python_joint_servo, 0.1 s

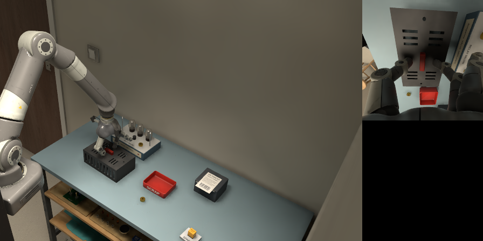R joints -5 37 -26 114 19 38 -35, 537 -140 106, 3 -1 -100, 97 -26 3, 50, tips 0 -38 176, 30 118 163, 0 36 178, -30 117 164. Torso joints 874. Base. Camera -629 -861 1272, 77 25 -58, 37 -93 9
arm.servo_j([-0.095, 0.648, -0.453, 1.996, 0.329, 0.667, -0.610])
arm.gripper.move(0.050)
arm.move_thumb(0.000, -0.038, 0.176)
arm.move_index(0.030, 0.118, 0.163)
arm.move_middle(0.000, 0.036, 0.178)
arm.move_ring(-0.030, 0.117, 0.164)
torso.move(0.874)
base.move(0.000, 0.000, 0.000)

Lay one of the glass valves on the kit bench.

arm.servo_j([-0.099, 0.640, -0.458, 1.997, 0.321, 0.675, -0.607])
arm.gripper.move(0.051)
arm.move_index(0.030, 0.124, 0.158)
arm.move_ring(-0.030, 0.124, 0.157)
